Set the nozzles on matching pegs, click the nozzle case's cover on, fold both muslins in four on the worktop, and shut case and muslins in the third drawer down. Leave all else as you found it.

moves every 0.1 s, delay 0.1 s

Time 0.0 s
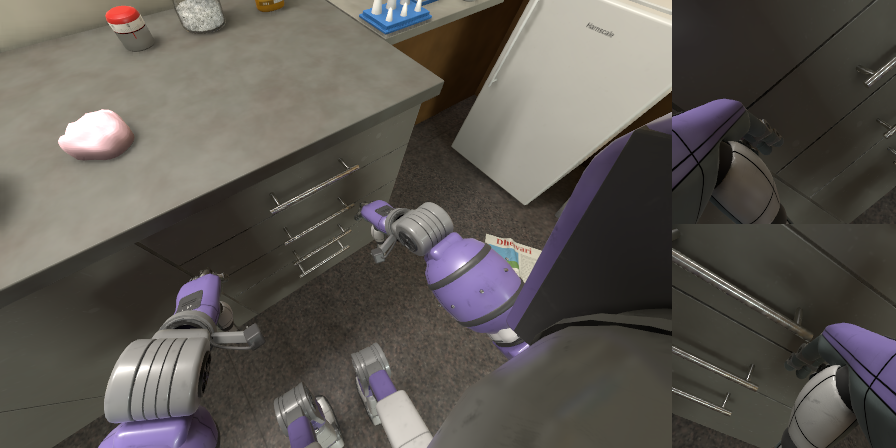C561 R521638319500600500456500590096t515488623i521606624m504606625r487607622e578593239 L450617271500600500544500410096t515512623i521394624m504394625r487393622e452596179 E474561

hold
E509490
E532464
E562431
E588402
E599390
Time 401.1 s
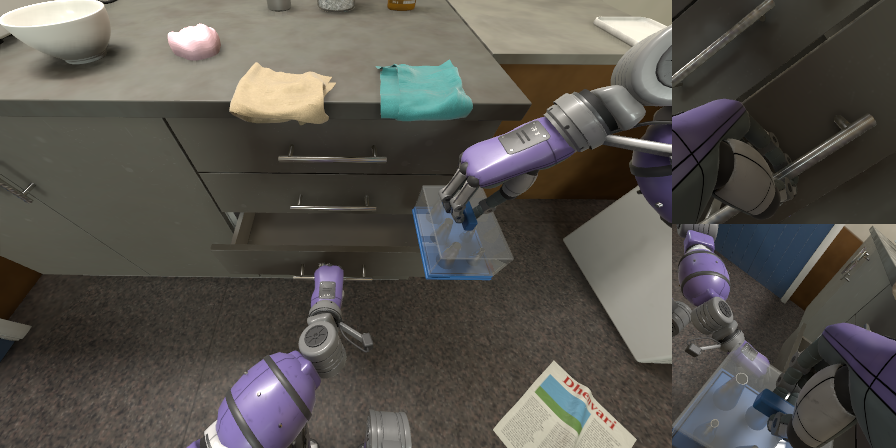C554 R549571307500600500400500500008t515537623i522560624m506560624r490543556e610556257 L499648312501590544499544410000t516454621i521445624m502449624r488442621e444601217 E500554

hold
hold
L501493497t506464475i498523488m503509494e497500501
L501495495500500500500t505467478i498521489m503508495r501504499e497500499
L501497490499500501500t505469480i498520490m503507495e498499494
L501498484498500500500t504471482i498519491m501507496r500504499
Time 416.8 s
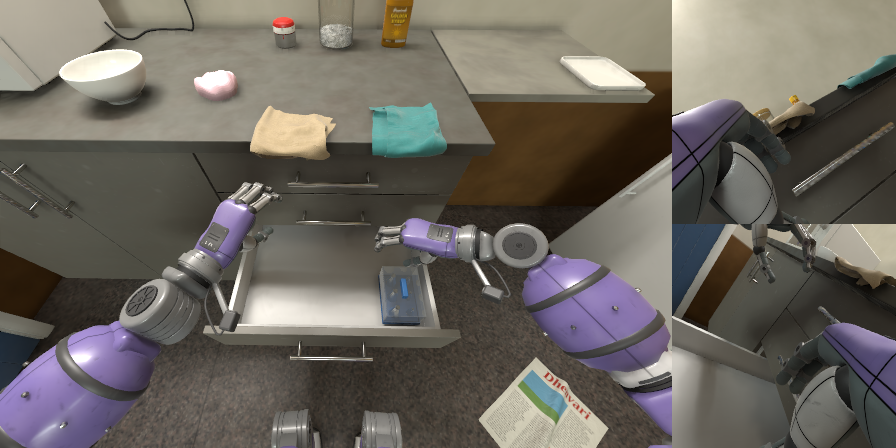C554 R530616315463591520418458538059t515510625i524584626m506584625r490541566e601581233 L468591322536559573475581447054t515488625i521419626m504418626r487418621e400583214 E500554

R484481504505510509500i500501500m500501500 L494488505503500499500t500503500i500497500m500497500r500497500
R482479505506511508500t500499500i500502500m500501500 L495488505503500499500
R480478506507511508500i500501500 L494487505504500498500t500503500i500497500m500497500r500497500
R479479506508510508500t500498500i500501500m500502500 L494487505504500498500t500503500i500497500m500497500r500497500
R479479506508510507500i500501500 L494488505503500498500
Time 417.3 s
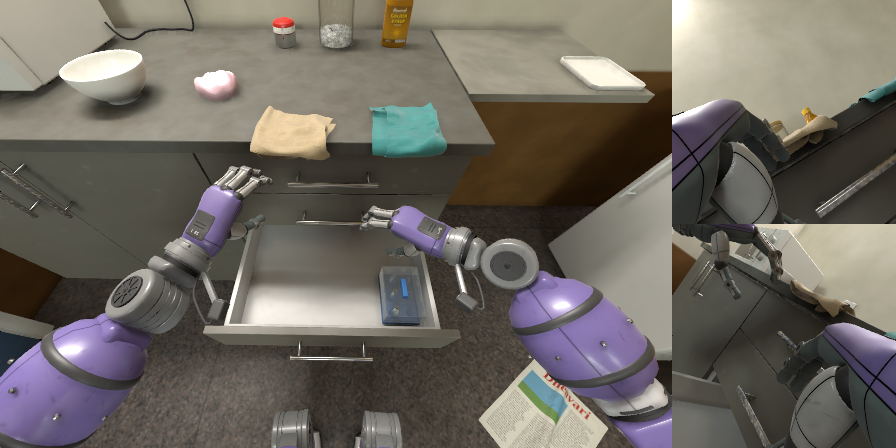C554 R521605318455581537434442547062t515509625i524585626m506585625r490541566e596586227 L465584325537553576477585453062t515491625i521415626m504415626r487414621e401584214 E500554

R478478506508511507500 L494487506503500498500t500503500i500497500m500497500r500497500
R478478507509510508500i500501500 L494487506504500498500
R478478507509510508500t500499500i500502500m500501500 L495488505504500499500t500502500m500498500r500498500
R479478506508510507500 L496491504503499499500
R478478506508511507500t500498500m500502500 L497493503
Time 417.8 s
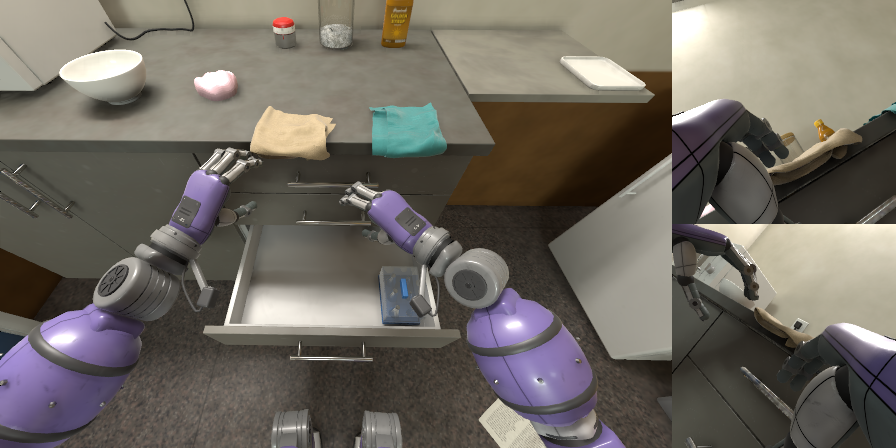C554 R508591323454566559454425548066t515507625i524588626m506587625r490541566e574598220 L462577328538546580480589459069t514495625i521411626m504411625r487411621e402585215 E500554

R478478506508511508500e450512491 L498497501
R478478507508510508500t500498500i500501500e453508493 L499499500
R478478507508510507500e451505493
R478480506508510507500i500501500m500501500e451502493
R482484505506508506500e463499495
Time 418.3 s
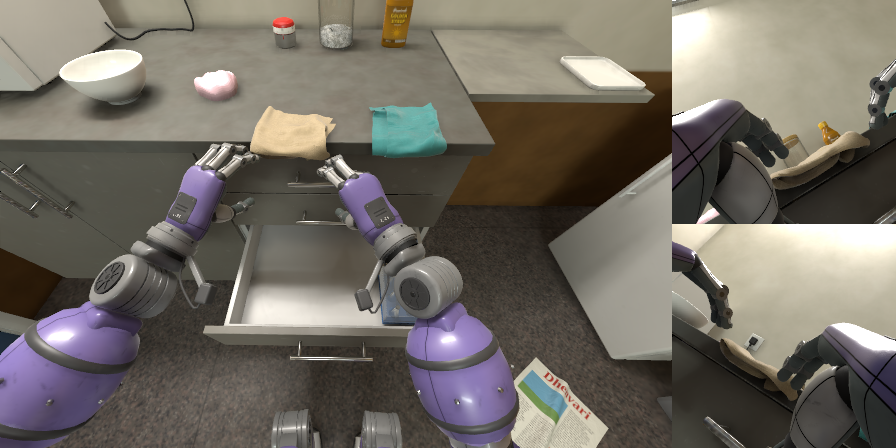C554 R497579327458551575473414543069t515505625i524589626m506589625r490541566e552602217 L461576328538546580480589459069t514495625i521411626m504411625r487410621e402584215 E500554

R488489503504505504500e479498498
R494494502502503502500e491499500
Re498500500
hold
hold
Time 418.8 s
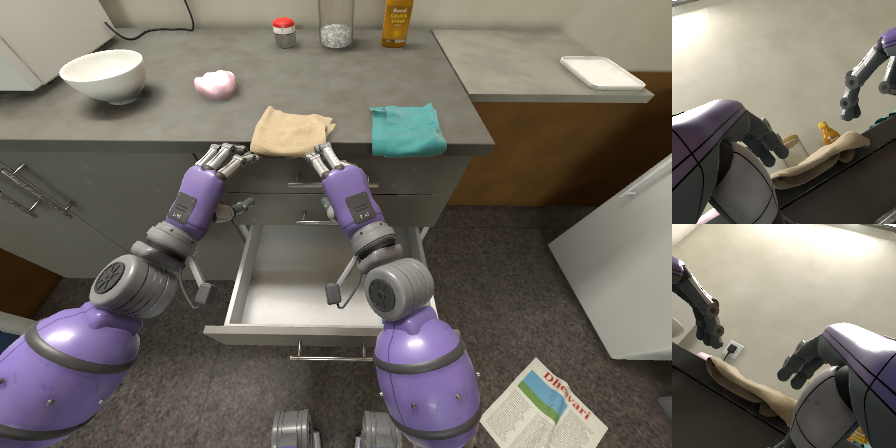C554 R493575328461545580480411541069t515505625i524589626m506589625r490541566e541602216 L461576328538546580480589459069t514495625i521411626m504411625r487410621e402585216 E500554

hold
hold
hold
R501501500
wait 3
Lt500501500i499498500m500501500
Lt500505500i498494500m500513496r500507499
Lt500510500i496489500m501535480r501530490
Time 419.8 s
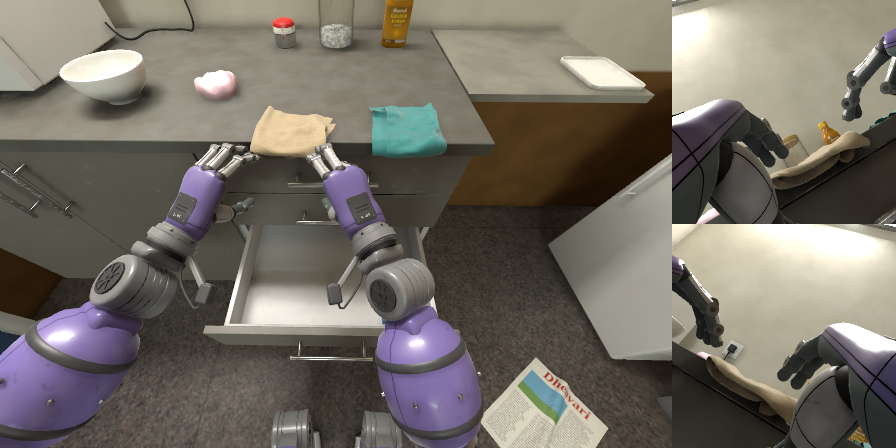C554 R493576328461545580480411541069t515505625i524589626m506589625r490541566e541602216 L461576328538546580480589459069t514495625i521411626m504411625r487410621e402585215 E500554

Lt500514499i495487499m502541462r502547466
Lt501512498i496490498m502530459r503539450
Lr502518457
hold
Lm501501494r500500493
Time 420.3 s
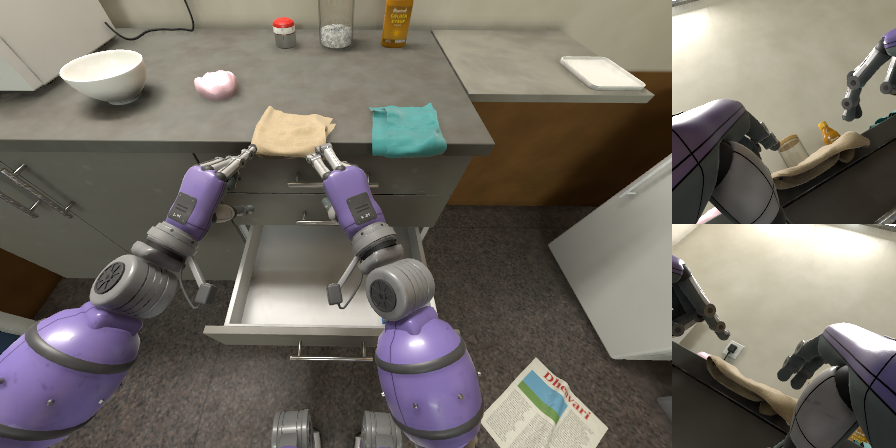C554 R493576328461545580480411541069t515505625i524589626m506589625r490541566e541602216 L461576328538546580480589459070t515511623i516396624m506456581r490460573e402585215 E500554

Lt500501500m500500495
hold
hold
hold
Rt500499500i499501500m500499500
Rt500496500i497506500m499489498
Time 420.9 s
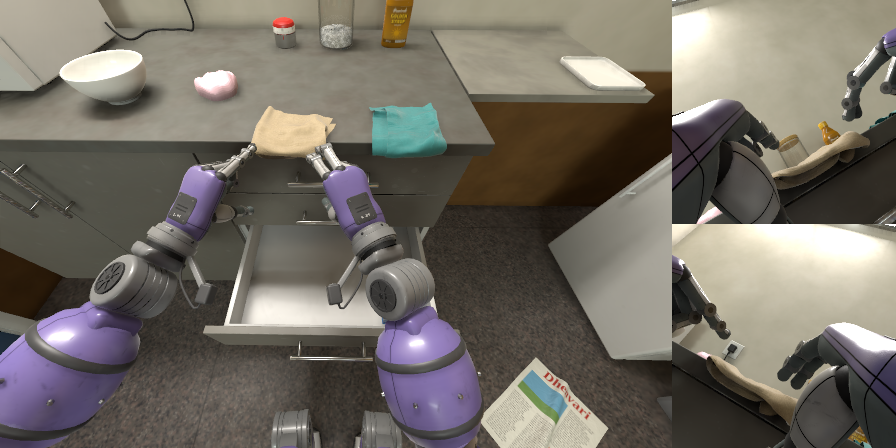C554 R493576328461545580480411541070t515505625i524589626m506589625r490541566e541602216 L461576328538546580480589459072t515512623i515395624m506457574r490460566e402585215 E500554

Rt501490500i495511500m498466482
Rt500486499i493514499m499459463
Rt500487498i494510498m501468458
Rm501487471
hold
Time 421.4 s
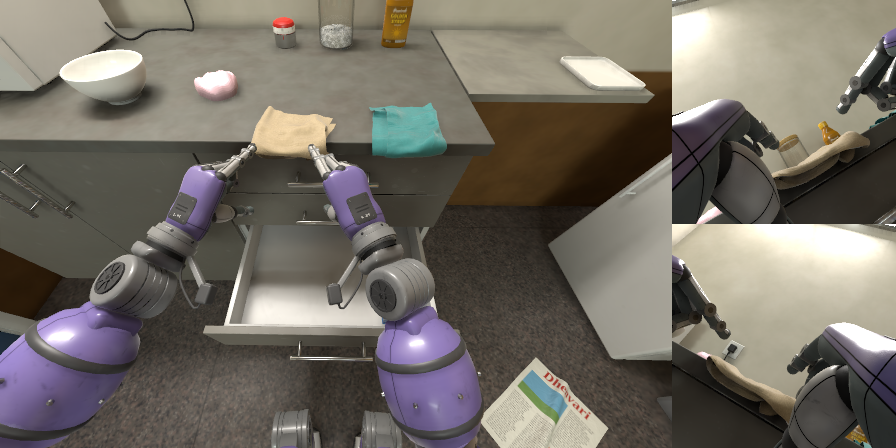C554 R493576328461545580480411541070t515489624i516605624m506545585r490541566e541602216 L461576328538546580480589459072t515512623i515395624m506457574r490460566e402585215 E500554

Rm501499494
Rm500500495
R499499501t500502501i500498501 L501499502t500498501i500502501
R497498504t500509503i500492503m500500497r500500499 L502498505t500491502i500508502m500500498r500500498
R494497509t500505501i500496501m501500500r500499500e497501511 L504497509t500496501i500504501m501500500r500500499
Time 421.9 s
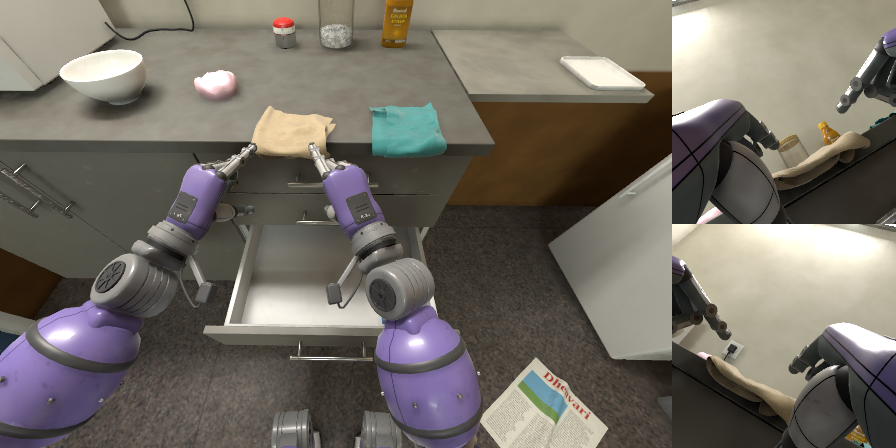C554 R493575328461545580480411541070t515489623i515604624m506544574r490541566e541602216 L462575329538546580480589459070t515511623i515396624m506457574r490460566e402585216 E500554

R493497512t500504501i500497501e499502516 L506497512t500496501i500504501r500500501
R493496514t500508502i500492502m500500499r500500499e499501517 L506496514t500495501i500505501r500500501
R492495514t500504500i500495500m499500500r500500501e497500518 L506495514t500498500i500503500
R491495514i500495499r500500501e498500518 L507494514t500494500i500507500
R492497514t500500498i500497498m500500501r500500501e499500518 L507496514t500492499i500502499
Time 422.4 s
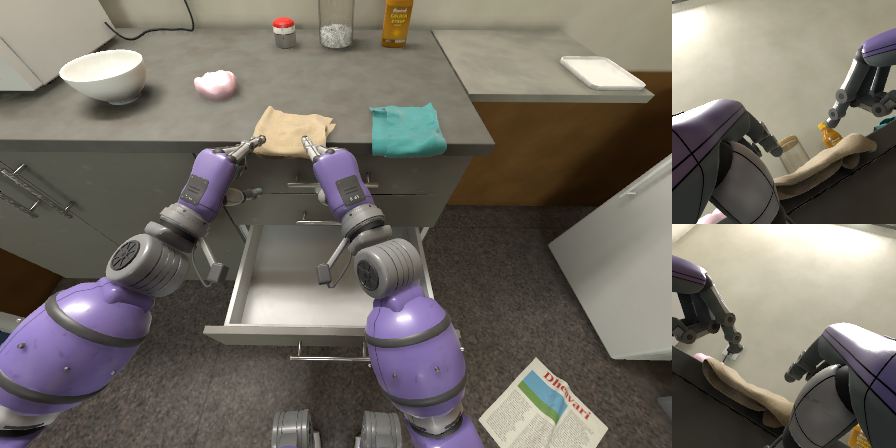C554 R489573335461545580480411541054t515499626i515593627m506543574r490540566e540602224 L465573335538546580480589459058t515503625i515405626m507457574r490460566e401584225 E500554

R494497515t500501499i500497498e500499518 L505496514t500492500i500503500
R495497516t500503500i500500499e502499519 L504497515t500497500i500504500
R497498516t500502500i500499500e504498520 L503498516t499498500
R498498516t500508501i500492501m500500499r500500499e506498519 L502498517i499504500
R499499515t500502500i500499500m500501500r499500500e505498517 L501499515t500496500i500503500m499500499
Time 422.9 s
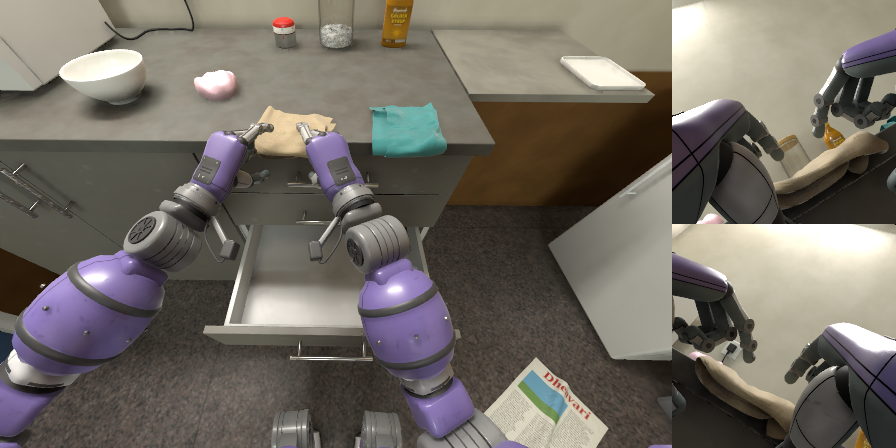C554 R486572344461545580480411541051t515501624i515590625m506543574r490540566e540602234 L467572344538546580480589459046t515495625i516411626m507457574r490460566e401583234 E500554

R499499511t500504500i500496500m500500499r500500499e504498513 L501499511t500489500i500509500m500500497r500500497
R500498506t500508500i500492500m500500498r500500498e504499509 L501498506t500497500i500503500m500499500r501500500
R501495502t500502500i500497500m500500501r501500500e504499506 L500496502t500502500i500499500m500500501r500500501
R501493499t500503500i500496500m500500501r500500501 L499494499t500497500i500505500m500500501r500500501
R501492498t500502500 L499493498t500499500i500502500m500500501
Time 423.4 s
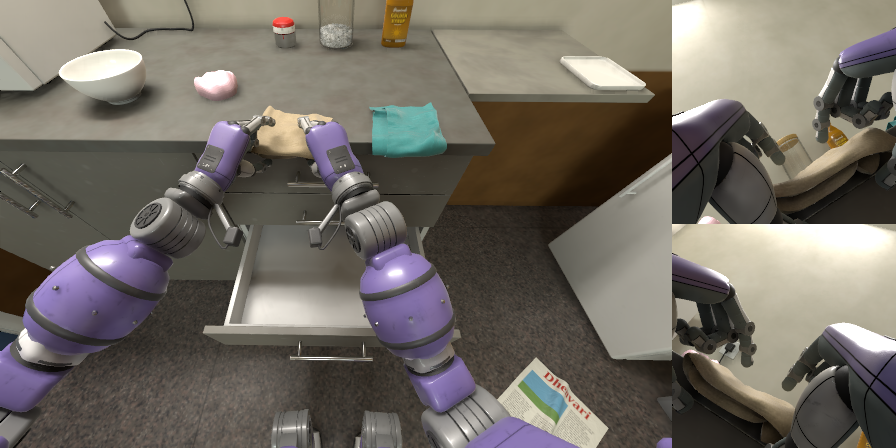C554 R486570348461545580480411541040t515508625i515582626m506544574r490540565e543601240 L467570348538546580480589459039t515491625i515416626m506457574r490460566e401582240 E500554

R500494499 L499495499t500497500i500504500
Lt500498499i500503499
R500499500t500503500 Lt501490499i501511499m500500498r500500498
Rt500504499i500494499 Lt501500500i500502500m499500500r500500501
Rt500500499i500499500 Lt500502500i499496500r500500501
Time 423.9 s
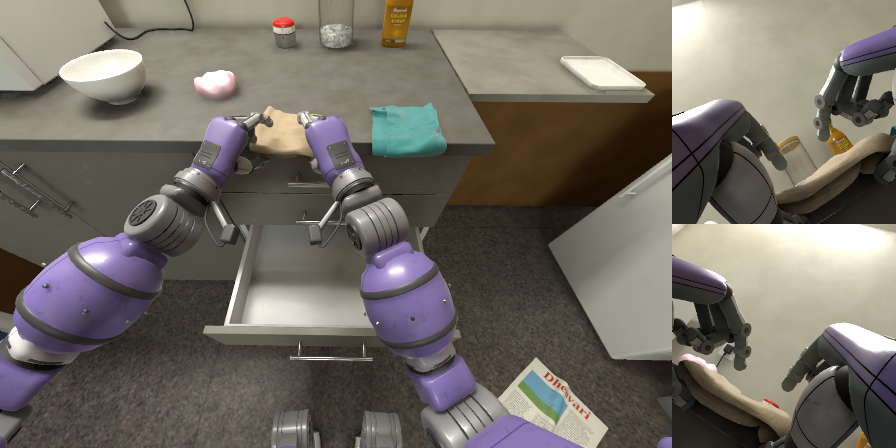C554 R486568347461545580480411541035t515512625i515581626m506544574r490540566e542601241 L467568348538546580480589459027t515483624i516426625m506456573r490460565e400581240 E500554

Rt500503500i500496500 Lm500500501
Rt500500501i500503500
Rt500501500 Li500499500
Rt500499500
hold
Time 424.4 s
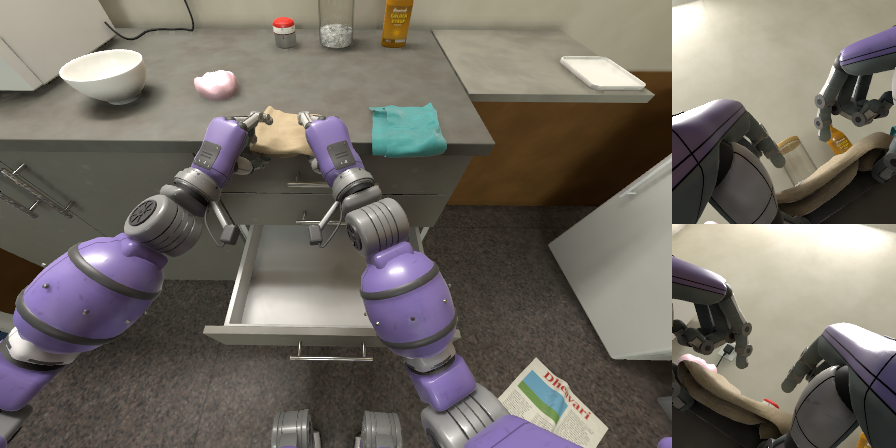C554 R486568347461545580480411541034t515513625i515580625m506544574r490540566e542601241 L467568347538546580480589459034t515487624i515419625m506456574r490460566e400581240 E500554

Rt500502500i500499500 Lt500499500i500501500
R500500499t500508499i500493499m500500499r500500499 L500500499t500492500i501507500m500500499r500500499
Rt500504500i500496500m500500501r500500501 Lt500496500i500504500m500500501r500499500
R501499499t500504500i500496500m500499500r501500500 L499499499t500497500i500503500m499500500r500499500
R501499499t500499500i500501500m500500501r500500501 Lt500492499i500508499m500500498r500500499
Rt500501500i500499500 L499499499t500498500i500504500m501500500r500501500
R500500499t500507499i500493499m500500498r500500498 Lt500497500i500504500m500500501
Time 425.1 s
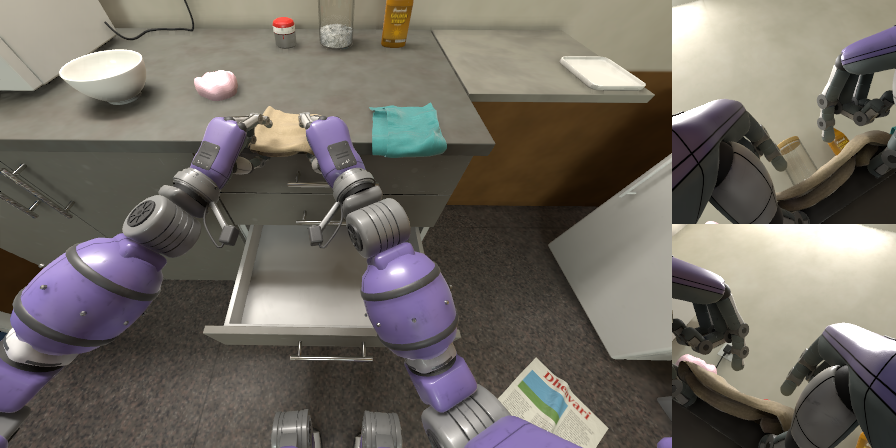C554 R486568347461545580480411541026t515519624i515575625m506543574r490540566e543601240 L467568347538546580480589459025t515481624i515425625m506456574r490459566e399581240 E500554

R501499499t500503500i500497500m500500499r500500499 L499499499m500500501
R501499499t500504500i500497500 Lt500494499i500506499m500500499r500500499
Rt500503501i500498501m500500501r500500501 L499499499t500498500i500503500m500499500r500499500
R500500499 L499500499t500497500i500503500m500500501
R501501498t500504500i500496500 L500501499t500498501i500502501r500500501
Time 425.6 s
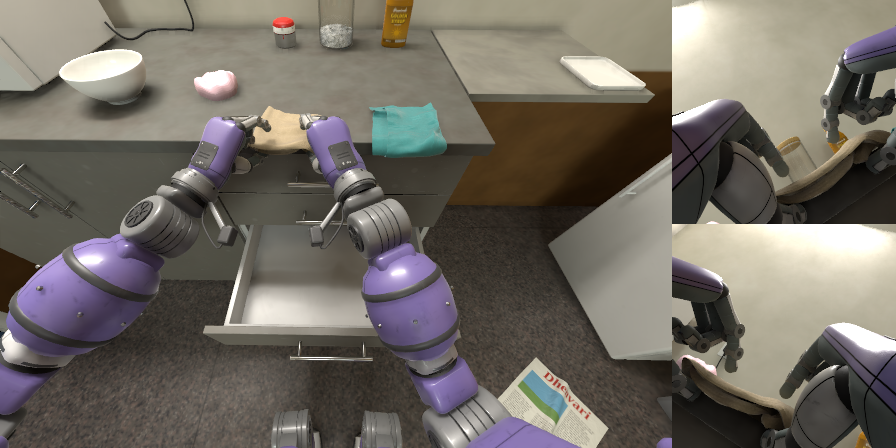C554 R487568346461545580480411541019t515523624i515571625m506543573r490540565e543601240 L466568347538546580480589459016t515475624i515432625m506457573r490460565e399580239 E500554

Rt500505500i500495500 L500502499i500503500
R501502499t500506500i500495500 L499502498t500496500i500504500
R500502499i500496500 Lt500495500i500505500
R500502499t500505500i500495500 L500502499t500495500
R501502499t500505500i500495500 L500502499i500505500
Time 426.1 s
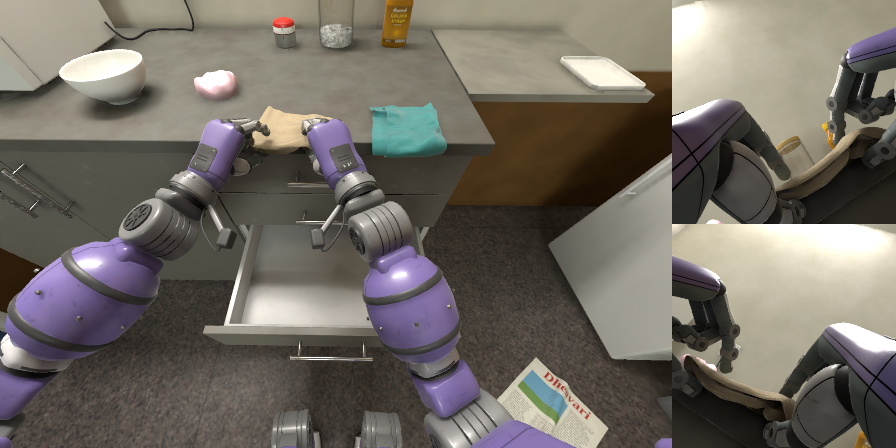C554 R487568346461545580480411541008t515531625i516564625m506543574r490540566e543601239 L466569346538546580480589459009t515471624i515437625m506457575r490460566e399581238 E500554

R501502499t500505500i500495500 L499502499t500496500i501505500
R501502498t500505500i501495500 L499502499t500495500i501505500
Rt500506500i501495500 L499502499i501505500
R500501499t500506500i501494500 Lt499495500i500505500
Rt499506500i500494500 L500500499t499495500i500505500
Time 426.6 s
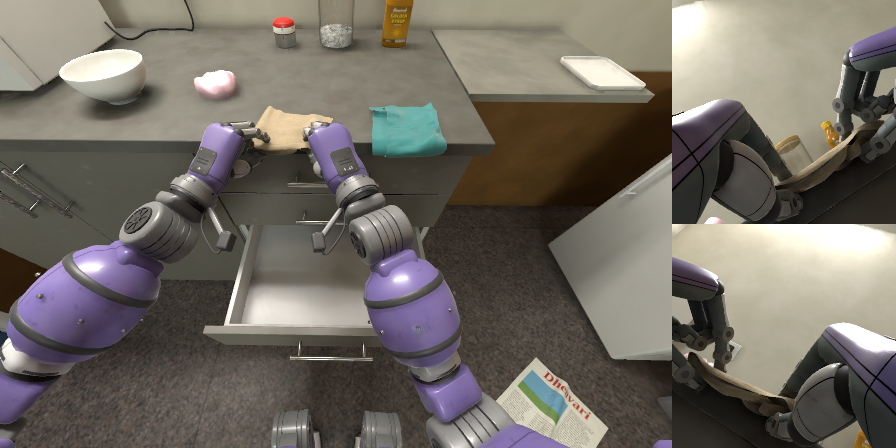C554 R487569345461545580480411541000t515537625i516558626m506543574r490540566e544601238 L466570345538546580480589459000t516465625i516443626m506457575r490460566e399581237 E500554

Rt499507499i500494499 Lt499495500i500506500
Rt500507499i501492498 Lt500495500i501506499
Rt500507499 Lt500493500i501507498
Rt501511496i502488496m500500499r500500499 Lt500492499i500503499
Rt502518492i503480492m500500497r500500497 Lt501489496i502510497m500500499r500500499
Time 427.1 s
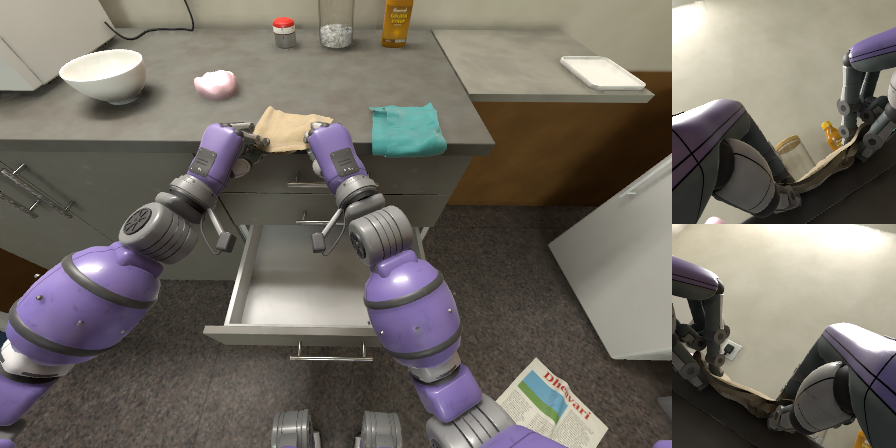C554 R487569345461545580480411541000t515540626i516556627m506543574r490540566e544601238 L466570345538546580480589459000t515462626i516447626m506457575r490460566e399582237 E500554

Rt503526490i505473489 Lt502482493i503519493m500500497r500500497
Rt502526490m500500497r500500497 Lt503477490i505526489
Rm500500497r500500497 Lm500500497r500500497
Rm500500497 Lm500500497r500500497
Rm500500497r500500497 Lm500500497
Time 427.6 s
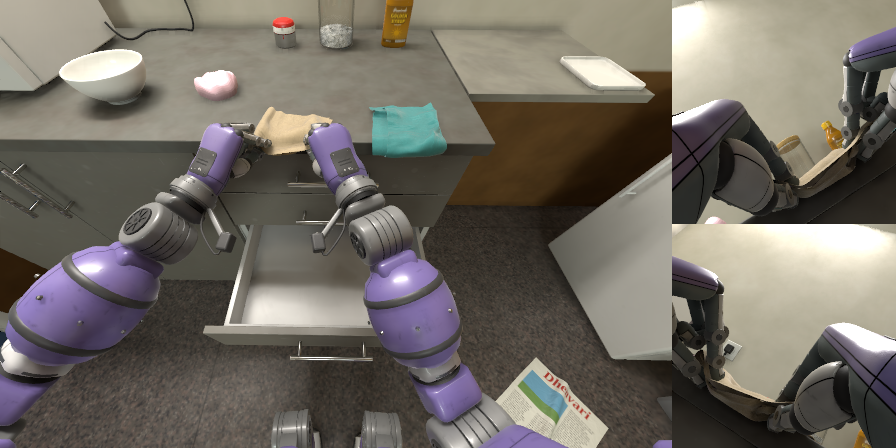C554 R487569345461545580480411541000t514540626i516554626m506543570r490540562e544601238 L466570345538546580480589459000t511460625i518448626m506457572r490460563e399581237 E500554

Rm500500497r500500497 Lm500500497r500500497
R500499500m500500497 L500499500i504523490m500500497r500500497
R500494500498500500500m500500497r500501498 L500494500498500500500m500500497e490489506
R500489499496500500500m500500497r500501498 L500489499496501500500m500500497r500499497e481478511
R500483498494500500500m500501498e499497511 L500483498494501500500m500500497e476469515
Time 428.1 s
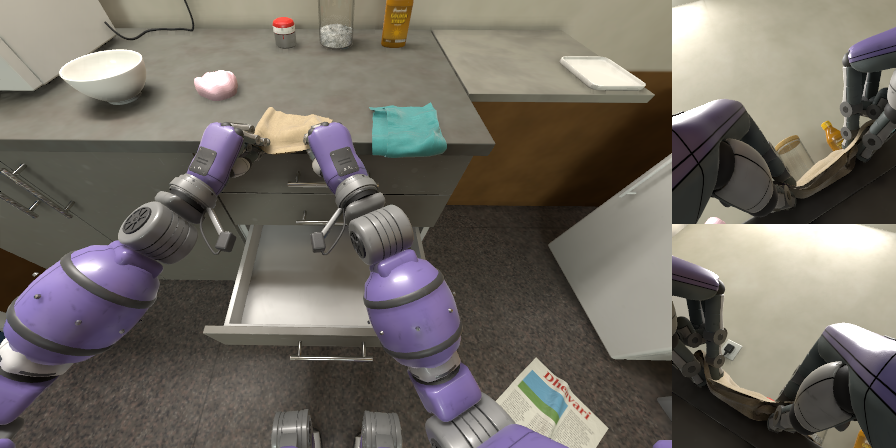C554 R487568345461546580480411542000t514540626i516554626m506544565r490540558e543601239 L466569345538547580480588458000t511460625i517448626m506457567r490460559e398580238 E500554

R500480497493500500500r500501499e503496517 L500480497493500500500e476465516
R500478496492500500500m500501499e504495521 L500478496492500500500m500499498r500499499
R500480495492500500500r499502499e505494522 L500480495492500500500r500498499
R500481493492500500500e506493522 L500481493492500500500m500499499
R500483492492500499500e506493522 L500482492492500500500
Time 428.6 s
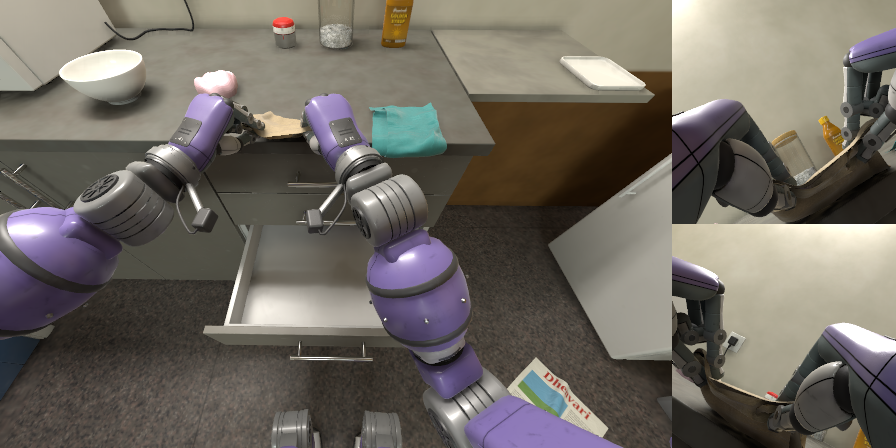C554 R487559343461556573480417553000t514540626i516554626m506545563r490542556e544599247 L466559343539556573480582447000t511460625i517448626m506456563r490458556e387562245 E500554

R500483491492500500500e506492523 L499483491492500500500
R499484490493500500500e507490523 L499484490493500500500
R499484489493500500500e506489524 L499484490493500500500
R499485490493499500500e505487525 L499484490493500500500
R499488493494499500500e504488521 L499488492494501500500
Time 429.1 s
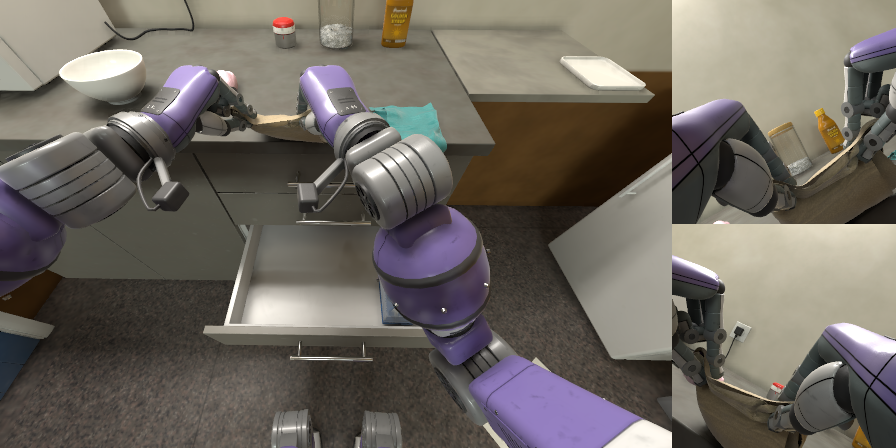C554 R487550337461566565480425564000t514540626i516554626m506545563r489543556e547594260 L465550338539566565481574436000t511460625i517448626m506455563r490457556e381549248 E500554

R499491495496500500500e503490515 L499492495496501500500
R500496497 L500496497498500500500
R500499499499500500500
hold
hold
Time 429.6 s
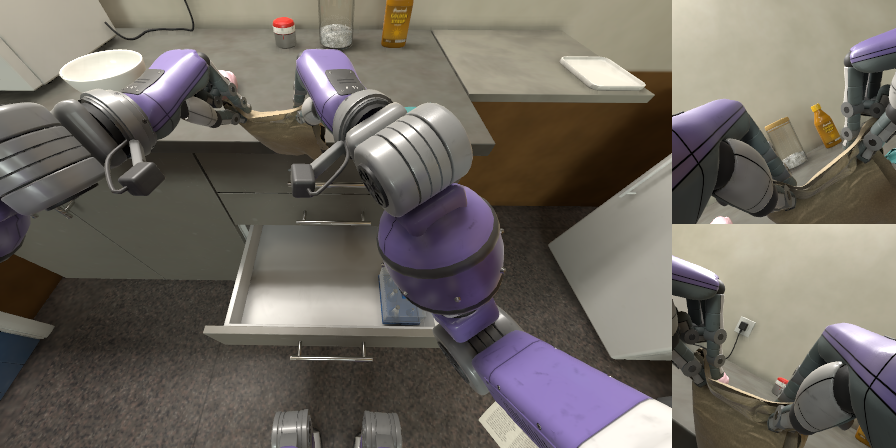C554 R487546335461570560480430569000t514540626i516554626m506545563r489543556e549591266 L465547335539570560480570431000t511460625i517448626m506455563r490457556e380544248 E500554

hold
hold
hold
hold
hold
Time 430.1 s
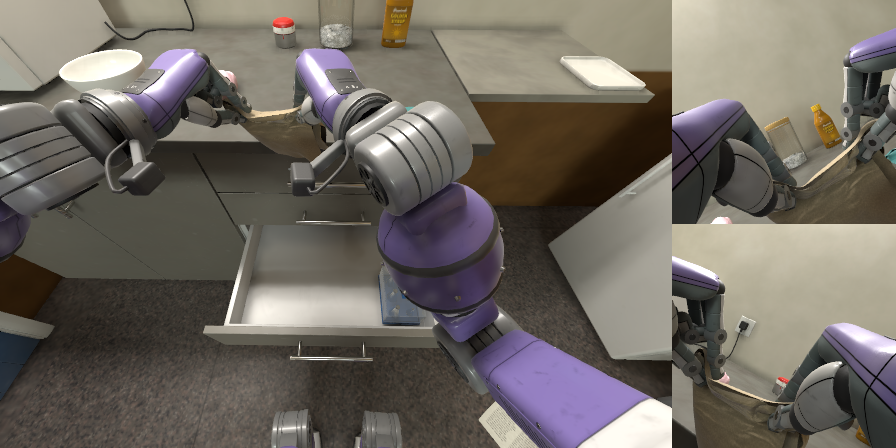C554 R487546335461570560480430569000t514540626i516554626m506545563r489543556e549591266 L465547335539570560480570431000t511460625i517448626m506455563r490457556e380544248 E500554

hold
hold
hold
R499503496498500500500e502499502 L499503496497500500500
R498506491495500500500e504498503 L497506491494500500500
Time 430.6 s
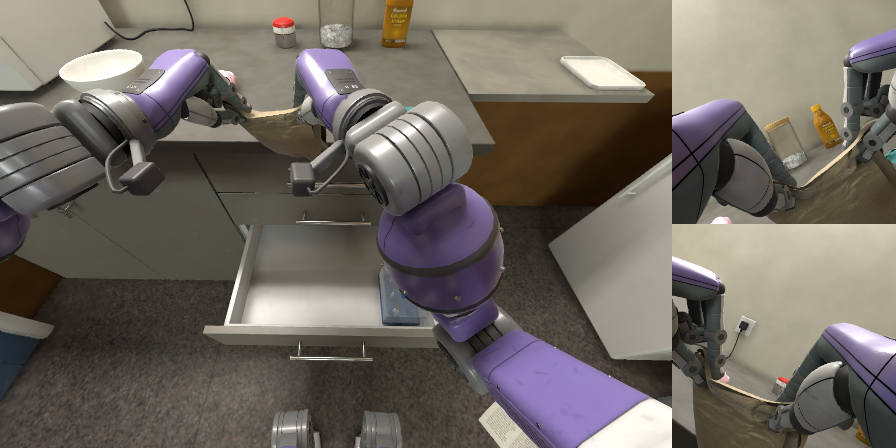C554 R487547334461570560480430569000t514540626i516554626m506545563r489543556e549591266 L465547335539570560480570431000t511460625i517448626m506455563r490457556e380544248 E500554

R496509487492500500500e505496505 L496509487492500500500
R495512485491500500500e507495506 L495512485491500500500
R495517488491500500500e511497504 L495517488491499501500
R495522491492499500500e514498501 L495522491492499501500
R495526496493499500500e520498500 L495526495493499501500
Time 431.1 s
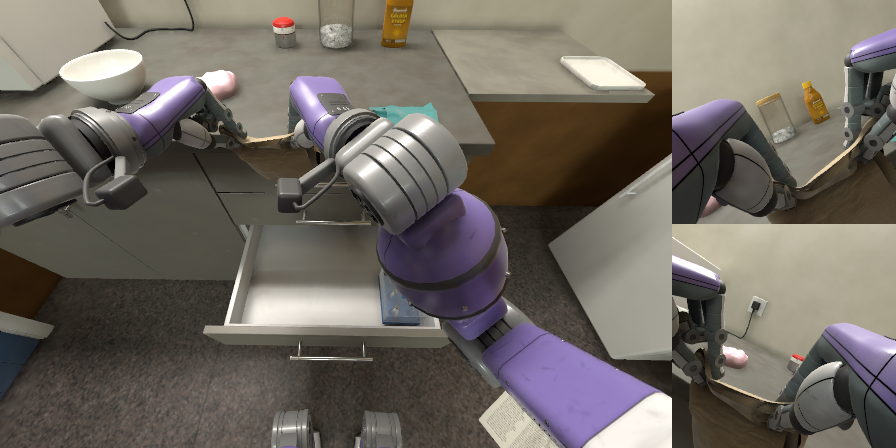C554 R484554328461578549480441578000t514540626i516554626m506545563r489543556e552589268 L463554328538578549481559421000t511460625i517448626m506455563r490457556e377539244 E500554

R495530498494500500500e518500496 L495530497494498502500
R496531499494500500500 L496531499495498502500
R495532499494499500500 L496532499495498502500
R495531499495499500500 L495531499494498501500
R496530499495499500500 L495530499495498501500
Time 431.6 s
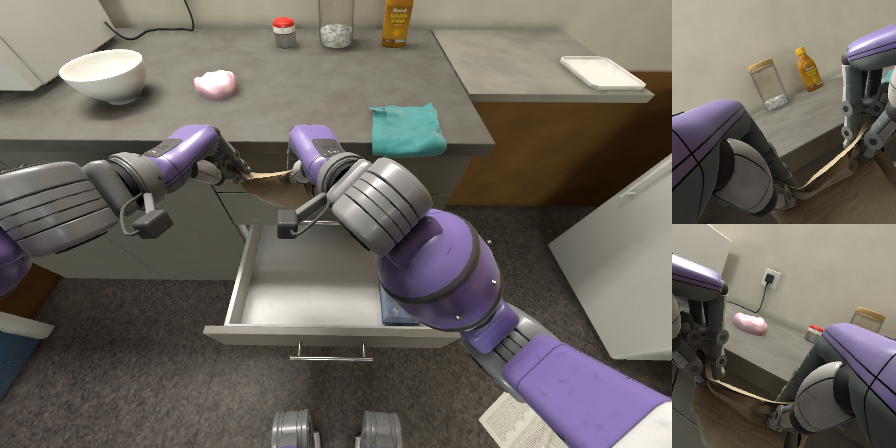C554 R482570326460583540479450584000t514540626i516554626m506545563r489543556e559591264 L460571326534584542482549415000t510460625i517448626m506455563r490457556e377542242 E500554

R496530499495500501500 L495530499495498502500
R495530499495500501500 L495531499495498502500
R495531499495500500500e503504490 L496530499495498502500
R495531499495499500500 L496530499495497502500
R496529498495499500500 L496529497495498502500
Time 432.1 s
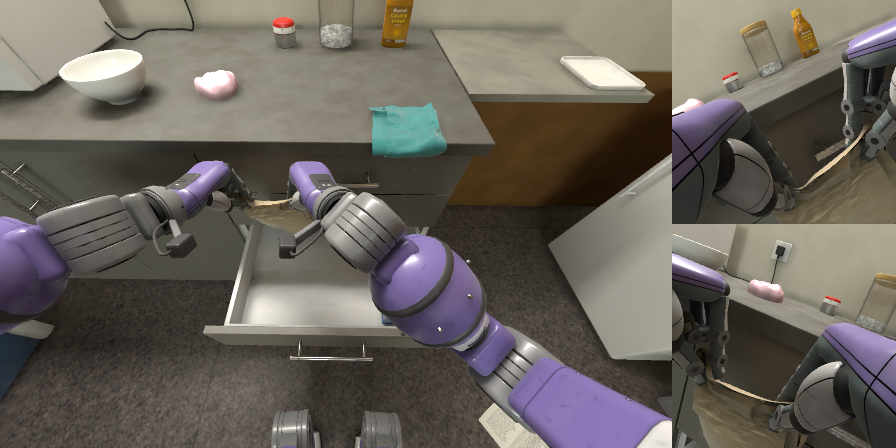C554 R479589325459586531479459589000t514540626i516554626m506545563r489543556e561595256 L457589326530589534484540410000t510461625i517448626m506455563r490457556e379548241 E500554

R496529494495500500500 L496530493495498501500
R496528490496500501500 L496528490495498502500
R497527487496500501500 L496526487496498502500e501504496
R498526485496500500500 L497526485496498502500e500503495
R498525484496499500500 L497526484496498502500
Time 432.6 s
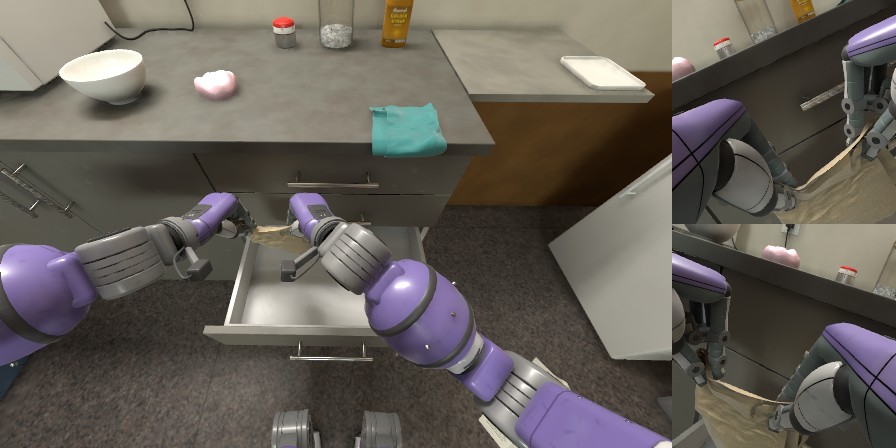C554 R477602320459588524479465591000t514540626i516554626m506545563r489543556e561597249 L455602320526592528486532406000t510461625i517448626m506455563r490457556e380552240 E500554

R497526483496499500500 L498526483496499502500
R497526483496500500500 L498525483496499502500
R497525484496500501500e503503485 L497525483496498502500
R497525484496500501500e504503487 L497526483496498502500
R498526483496500500500 L497526483495498502500
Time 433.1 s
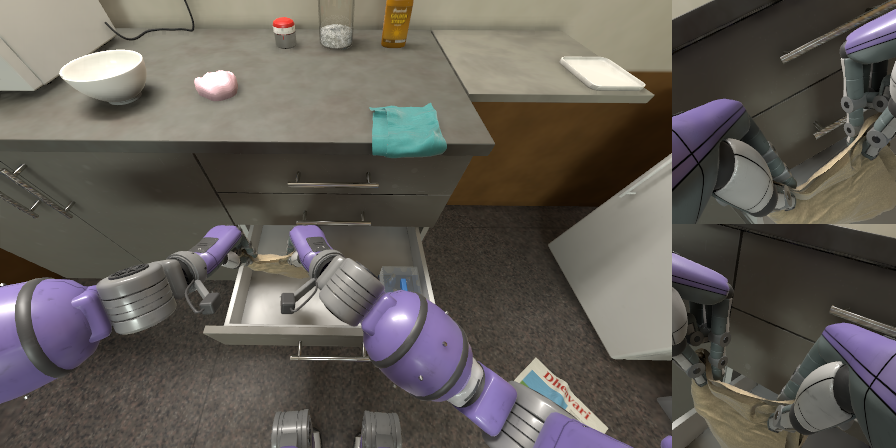C554 R475618310458589516479473594000t514540626i516554626m506545563r489543556e562600239 L454618310522595521489524404000t510461625i517448626m506455563r490457556e381556235 E500554

R498527483496499500500 L497526483495498502500
R497526484496499500500 L497526483496498502500
R498525484496500500500 L497525484496499502500
R498520486497500500500 L498520487497499502500
R499513491498500501500 L499513491498499501500
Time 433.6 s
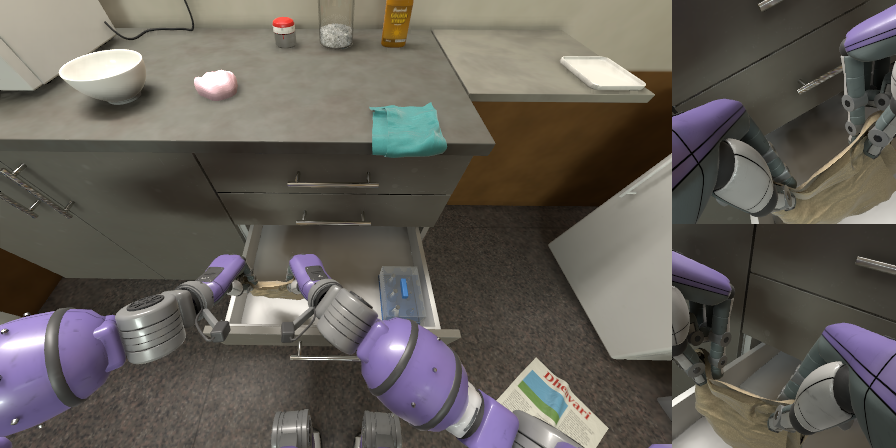C554 R474630302458590510478479595000t514540626i516554626m506545563r489543556e562601232 L452630302519597515490517402000t510461625i517448626m506455563r490457556e382559232 E500554

R500507496 L499507495
R500502499
hold
hold
hold
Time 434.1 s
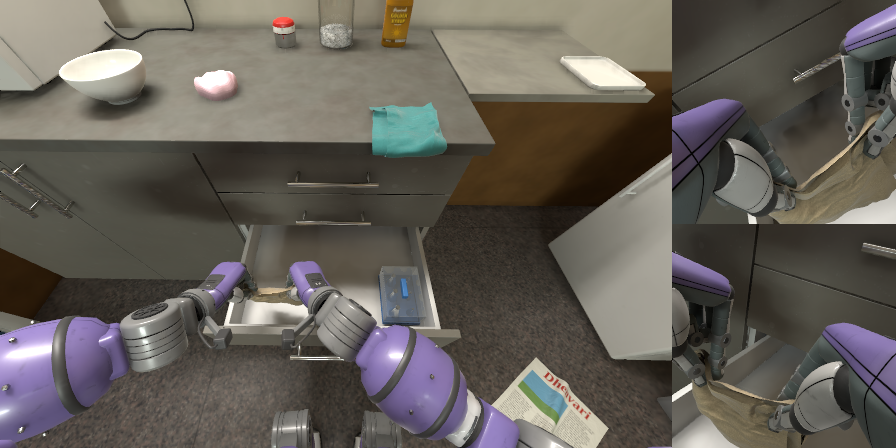C554 R474633300457590509478480596000t514540626i516554626m506545563r489543556e562601230 L452633300518597514491516402000t510461625i517448626m506455563r490457556e382560231 E500554

hold
hold
hold
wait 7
R500504499499500500500 L500505499499500501500
R500509498 L500510498
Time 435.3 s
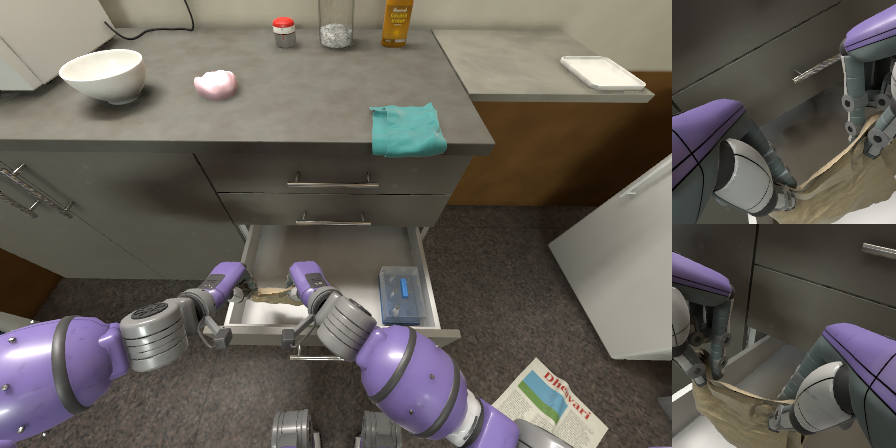C554 R474633300457590509478480596000t514540626i516554626m506545563r489543556e562601230 L452633300518597514491516402000t510461625i517448626m506455563r490457556e382560231 E500554

R500515497498500500500 L500515497498500500500e503504502
R500518496497500500500 L499518496497500500500
R500519497497500500500 L499519497497500500500
R501519498497500500500 L500520498497500500500
R501519501497500500500 L500519501497500500500
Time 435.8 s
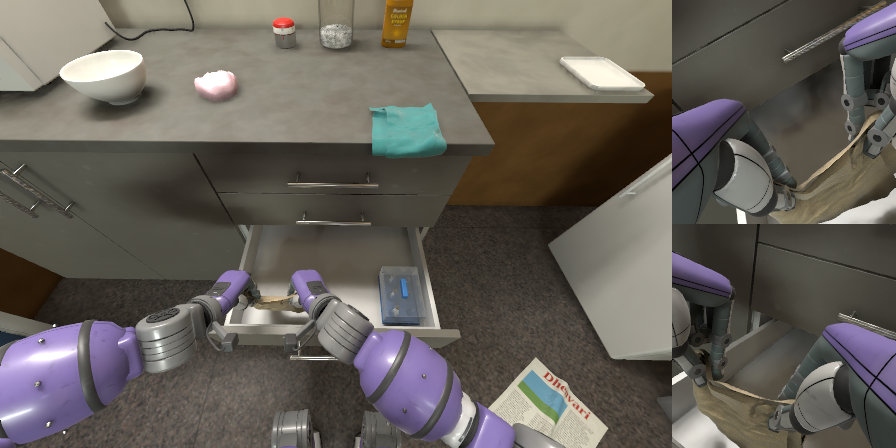C554 R474642299457590505478484596000t514540626i516554626m506545563r489543556e562601229 L452642298518598509491511401000t510461625i517448626m506455563r490457556e384564232 E500554

R500517506497500500500 L500517505497500500500
R500513511495500500500e499499518 L499513511496500500500
R500509515494500500500 L500509516494500500500
R501507519493500499500 L500506519493500500500
R501505520493500500500 L500505519493500500500
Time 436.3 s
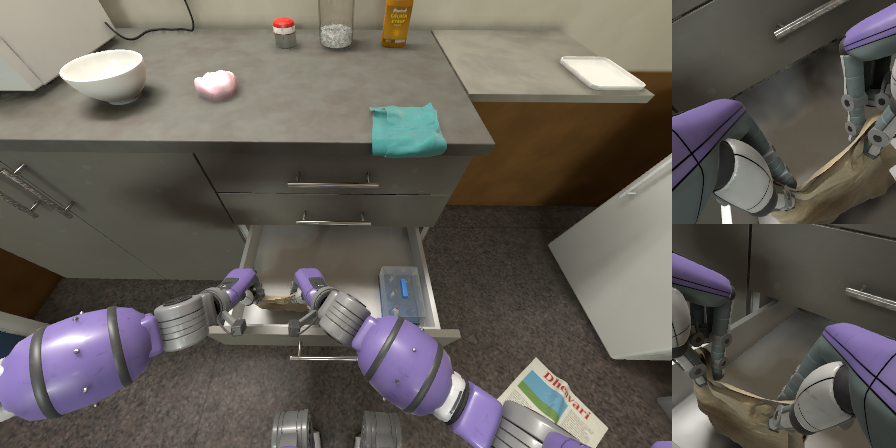C554 R474649303457590497478493597000t514540626i516554626m506545563r489543556e561601235 L452649303518598501491503400000t510461625i517448626m506455563r490457556e388568236 E500554

R501505519493500500500 L500506519493500500500
R500507519494500500500 L500507519493500500500
R500508519494500500500 L500508519494500501500
R500509518493500500500 L500509518494500501500
R501511517493500500500 L500511518493500500500
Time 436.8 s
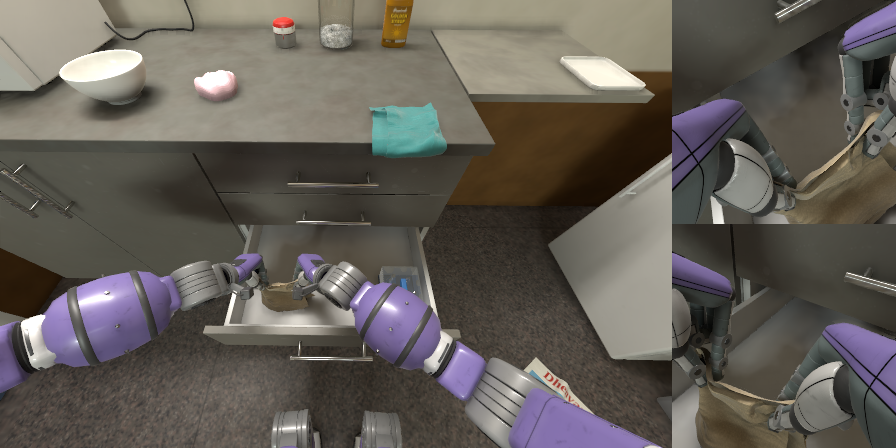C554 R474653313457589486478505597000t514540626i516554626m506545563r489543556e558599247 L452653313517598489491490401000t510461625i517448626m506455563r490457556e392569247 E500554

R500512516493500500500 L500512517493500500500
R500514516493500500500 L500513516493500500500
R500514515494500500500 L499514515494500500500e513501521
R500515514494500500500 L500516514494500500500
R500516512494500500500 L500516512494500500500
